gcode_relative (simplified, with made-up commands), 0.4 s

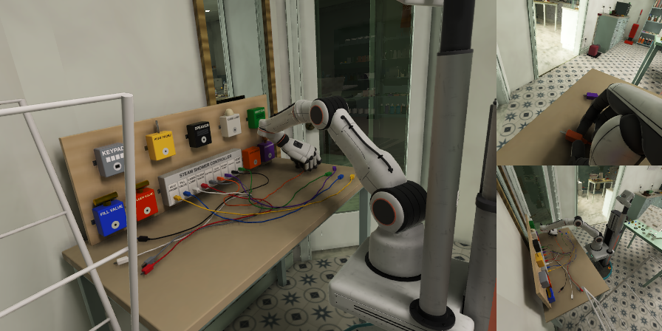R 583 -409 -2, 10 -41 -91, -97 -23 0, 0, tips 24 51 154, 26 82 157, 9 62 96, -14 58 85, -30 57 77. Base. Camera -161 821 485, 65 -70 -30, -75 -65 -10

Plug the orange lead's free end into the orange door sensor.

G91 G1 X0.0 Y1.3 Z14.1 A-0.4 B-0.2 C0.7 S0.0
M100 (thumb) -0.2 -1.0 0.5
M100 (middle) 0.1 0.6 -4.1
M100 (ring) 0.0 0.7 -3.4
M100 (little) -0.8 1.2 -3.1
